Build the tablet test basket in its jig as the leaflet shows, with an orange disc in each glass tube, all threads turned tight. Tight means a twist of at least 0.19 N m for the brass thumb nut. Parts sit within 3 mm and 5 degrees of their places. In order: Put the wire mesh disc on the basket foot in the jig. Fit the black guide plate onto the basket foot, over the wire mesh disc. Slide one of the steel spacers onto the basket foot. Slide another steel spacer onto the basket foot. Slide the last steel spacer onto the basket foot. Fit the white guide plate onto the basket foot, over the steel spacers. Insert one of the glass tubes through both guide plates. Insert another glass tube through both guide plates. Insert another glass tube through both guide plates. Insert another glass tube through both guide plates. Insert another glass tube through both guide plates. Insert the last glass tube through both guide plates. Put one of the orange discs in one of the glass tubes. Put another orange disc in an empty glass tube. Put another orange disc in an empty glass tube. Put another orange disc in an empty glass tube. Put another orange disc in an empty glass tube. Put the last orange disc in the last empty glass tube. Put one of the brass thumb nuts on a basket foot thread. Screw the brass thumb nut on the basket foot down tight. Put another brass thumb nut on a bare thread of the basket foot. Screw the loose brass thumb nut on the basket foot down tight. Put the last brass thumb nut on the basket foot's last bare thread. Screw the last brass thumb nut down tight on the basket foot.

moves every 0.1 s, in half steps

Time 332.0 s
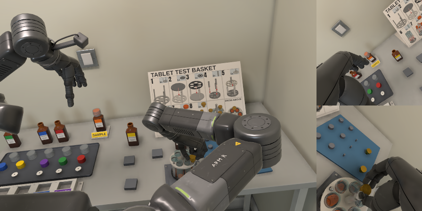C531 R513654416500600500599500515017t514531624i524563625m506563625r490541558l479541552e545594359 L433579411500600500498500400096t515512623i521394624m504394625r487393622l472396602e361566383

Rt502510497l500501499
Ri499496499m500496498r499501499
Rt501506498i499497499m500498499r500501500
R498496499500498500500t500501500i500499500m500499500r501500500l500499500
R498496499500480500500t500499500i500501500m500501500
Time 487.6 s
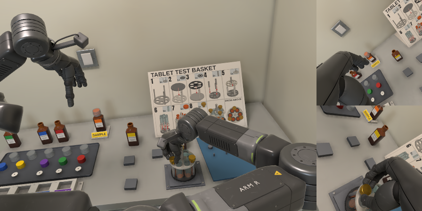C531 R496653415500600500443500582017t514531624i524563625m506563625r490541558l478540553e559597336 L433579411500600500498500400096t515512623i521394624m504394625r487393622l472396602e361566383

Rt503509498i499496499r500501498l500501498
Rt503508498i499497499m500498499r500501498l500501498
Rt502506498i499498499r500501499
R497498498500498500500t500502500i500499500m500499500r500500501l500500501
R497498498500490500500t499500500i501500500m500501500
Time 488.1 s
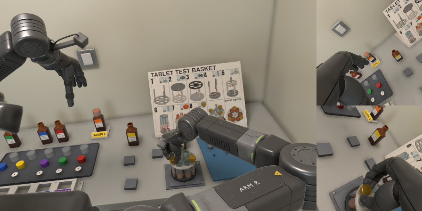C531 R496653415500600500442500581019t515529624i524564625m506563625r490541557l478541552e559597336 L433579411500600500498500400096t515512623i521394624m504394625r487393622l472396602e361566383

R497498498500464500500t500499500i500501500
R498498499500436500500t500498500i500502500m500502500
R498498499500418500500m500502500
R498498499500408500500e478504548
R497498498500404500500i500501500r500499502l500500501
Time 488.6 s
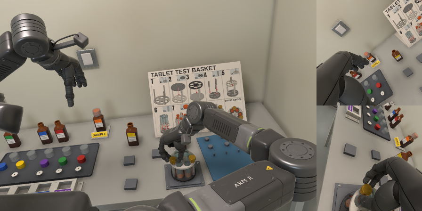C531 R496654415500600500405500532023t514527624i524566625m506566625r490541558l478541553e557598341 L433579411500600500498500400096t515512623i521394624m504394625r487393622l472396602e361566383

R497496498500404500500l500500503
R497496498502428501500m500501500l501498505
R497496498502466501500r500500502l500499503
R500496497500492500500
Rr500500502l500500502
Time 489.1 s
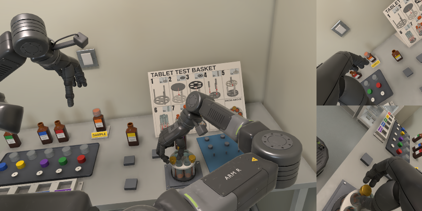C531 R496653415499600500400499491024t514527624i524566625m506566625r491540561l478540557e551600351 L433579411500600500498500400096t515512623i521394624m504394625r487393622l472396602e361566383

R498498499r500500502l501499502
Rt501504500i500496500m500497501r499500505l501499503
R498498499501502498500t501506499i499497500m500498500r499500503l501499501
R498498499501516498500t502517495i499492498m500493498r500501500l500500499
R497498498501548498500t503525491i498489496m500490495r500500497l501500497
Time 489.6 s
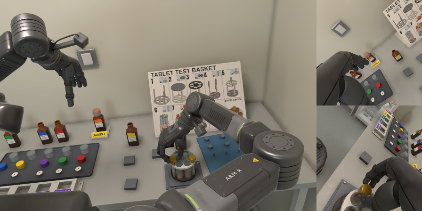C531 R496654415500600500400500500018t515531624i524564625m506563625r490541564l479539559e552600350 L433579411500600500498500400096t515512623i521394624m504394625r487393622l472396602e361566383

R498498496500580500500t501515495i499493497m500495497e534488443
R498496496500592500500t502515496i499492498m500494498r500500497l501501497
R497496498502590501500t502513496i499493498m500495498r500500497
R496496499502584501500t503513496l500500498
R497496498500580500500t503515496i498492498r500500497l500500498
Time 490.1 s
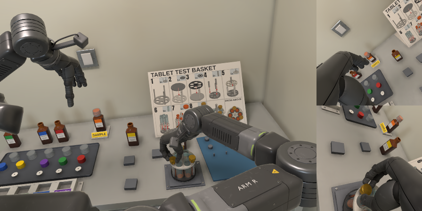C531 R496654415501600500427500569017t514531624i524563625m506564624r490540560l479540555e559597337 L433579411500600500498500400096t515512623i521394624m504394625r487393622l472396602e361566383

R497496500500560500500t503512497i499494498m500495499l500500498
R497496500502532501500t504513496i499493498r500501497l500501498
Rt503511497i499495498m499496499l500501498
Rt503509498i499496499m499497499
Rt503508498m500498499r500501499l500501499
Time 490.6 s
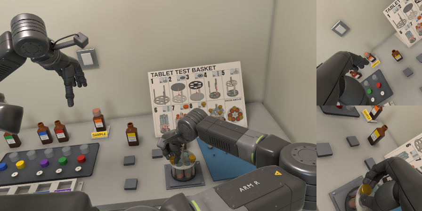C531 R496653415500600501443500582018t515531624i524563625m506563625r490541557l478541552e559597335 L433579411500600500498500400096t515512623i521394624m504394625r487393622l472396602e361566383

Rt502506498i499497499
R497498498500498500500t500502500i500499500m500499500
R497498498500488500500t499500500i500501500m500501500r500499501l500499501
R498498499498462499500t500499500m500502500
R498498499498436499500t500499500i500502500m500502500
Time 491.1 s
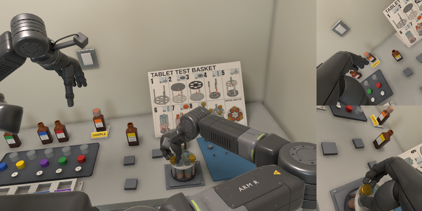C531 R496653415500600500434500575020t514529624i524565625m506564625r490541557l478541552e559597336 L433579411500600500498500400096t515512623i521394624m504394625r487393622l472396602e361566383

R498498499500418500500
R498498499500408500500
R497498498500402500500t500499500r500500501l501500501
R497496498500402500500m500501500r500500503l500500503
R497496498502430501500r500499504
